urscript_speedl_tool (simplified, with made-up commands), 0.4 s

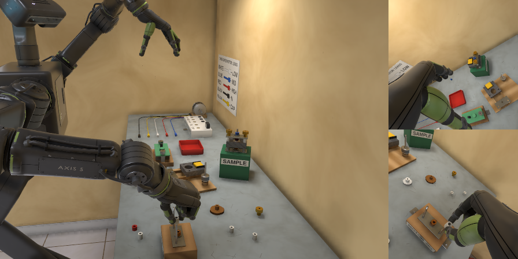R -31 419 601, -6 98 19, 87 -4 48, 0, tips 16 36 124, 16 58 125, 7 44 66, -10 42 58, -22 41 53. L -113 76 1025, 0 100 0, -96 0 -29, 96, tips 15 12 123, 21 -106 124, 4 -106 125, -13 -107 122, -28 -104 102. Base. Camera 530, 1 32 95, 100 -2 0

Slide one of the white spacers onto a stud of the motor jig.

right: speedl(in_tool([-0.006, -0.002, 0.026, 0.00, 0.00, 0.00]), a=5)
right: rq_move(255)
right: set_thumb([0.000, 0.000, 0.000])
right: set_index([0.000, 0.000, 0.000])
right: set_middle([0.000, 0.000, 0.000])
right: set_ring([0.000, 0.000, 0.000])
right: set_little([0.000, 0.000, 0.000])
left: speedl(in_tool([0.000, 0.000, 0.000, 0.00, 0.00, 0.00]), a=5)
left: rq_move(0)
left: set_thumb([0.000, 0.000, 0.000])
left: set_index([0.000, 0.000, 0.000])
left: set_middle([0.000, 0.000, 0.000])
left: set_ring([0.000, 0.000, 0.000])
left: set_little([0.000, 0.000, 0.000])
set_base([0.000, 0.000, 0.000])
